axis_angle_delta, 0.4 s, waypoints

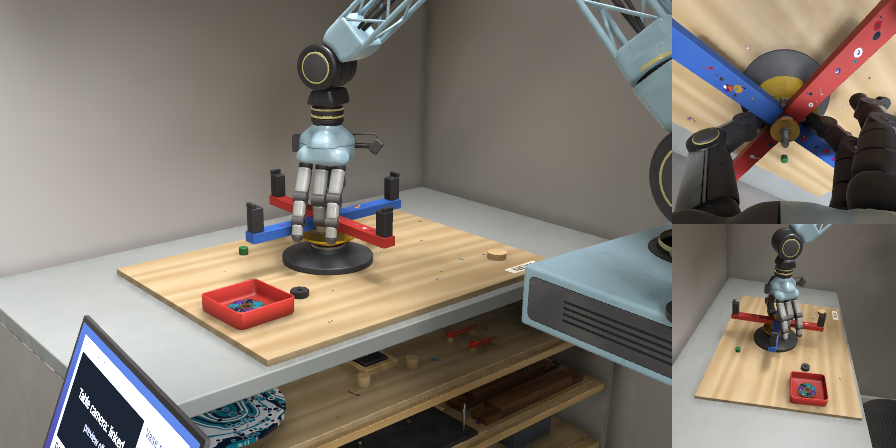R 740 127 94, 0 0 -100, -64 77 0, 50, tips 0 -37 175, 30 94 176, 0 36 178, -30 95 176. Camera -523 1038 559, 77 -57 -29, -59 -81 0

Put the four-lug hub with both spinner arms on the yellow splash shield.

position: 0.0 0.0 0.0; rotation: -0.26 -0.76 0.59 0.1; gripper: 5.9; thumb: 0.0 -0.7 0.0; index: 0.0 0.7 -0.3; middle: 0.0 0.6 0.0; ring: 0.0 0.6 -0.3
